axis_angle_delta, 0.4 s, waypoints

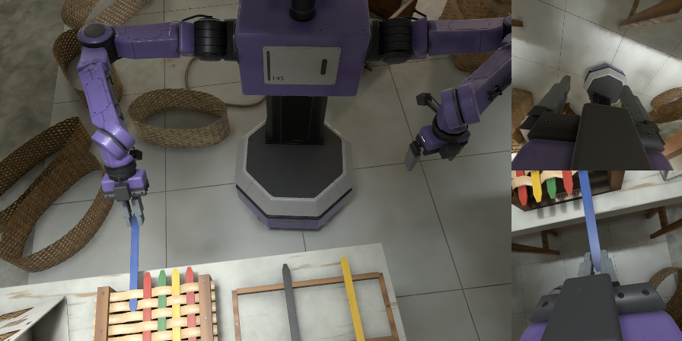R 550 -394 854, 56 9 -82, 16 -99 0, 17. L 388 311 899, 0 0 -100, 30 -95 0, 94. Base. Camera 938 -30 1835, -47 -7 -88, -6 100 -5

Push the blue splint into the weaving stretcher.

right position: 8.6 1.4 0.0; rotation: 0.00 -1.00 -0.10 0.4; gripper: 0.0
left position: 0.0 0.0 0.0
base: 0.0 0.0 0.0
